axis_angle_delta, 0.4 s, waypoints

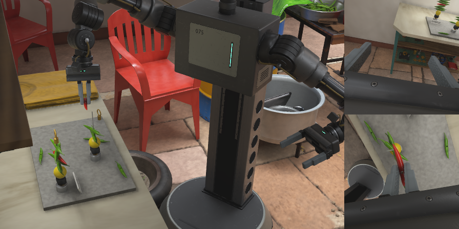R 588 -223 231, 19 18 -97, 70 -72 0, 11. L 397 458 195, 80 -52 -30, -55 -83 -4, 110. Camera 1588 829 1040, -70 -49 -52, -58 81 2

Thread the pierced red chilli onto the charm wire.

right position: -0.7 1.1 0.7; rotation: 0.00 0.00 1.00 17.3; gripper: 0.9
left position: 0.0 0.0 0.0
